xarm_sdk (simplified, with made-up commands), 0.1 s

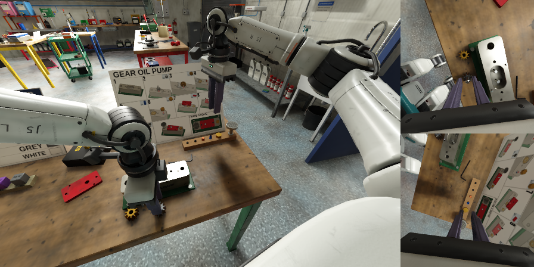R 551 -316 177, 0 0 -100, 100 2 0, 24. L 367 -23 53, -1 0 -100, 95 -33 -1, 30. Base. Camera 145 -40 464, 67 -36 -65, -47 -88 0
right.set_servo_cartesian([550.6, -316.4, 176.6, -180.0, -0.3, 91.4])
right.set_gripper_position(158)
left.set_servo_cartesian([367.3, -23.4, 53.0, -179.6, -0.1, 71.0])
left.set_gripper_position(201)
base.move(0.0, 0.0, 0.0)

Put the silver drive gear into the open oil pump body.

right.set_servo_cartesian([550.7, -316.3, 176.6, -179.9, -0.3, 91.4])
left.set_servo_cartesian([367.3, -23.6, 45.2, -179.7, 0.0, 70.9])
